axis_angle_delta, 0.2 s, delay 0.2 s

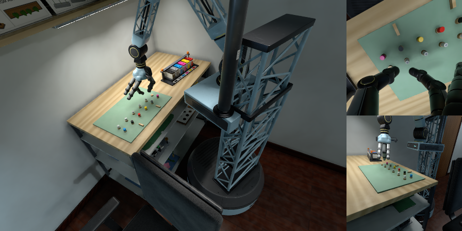R 497 298 909, 1 6 -100, 11 99 6, 23, tips 0 -24 176, 30 125 157, 0 22 178, -30 124 157. Base. Camera -406 684 1606, 60 -38 -70, -61 -79 -9

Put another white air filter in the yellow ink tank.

position: -0.4 1.4 -2.9; rotation: 0.97 -0.09 0.24 0.4; gripper: 2.4; thumb: 0.0 0.0 0.0; index: 0.0 0.0 0.0; middle: 0.0 0.0 0.0; ring: 0.0 0.0 0.1
base: 0.0 0.0 0.0
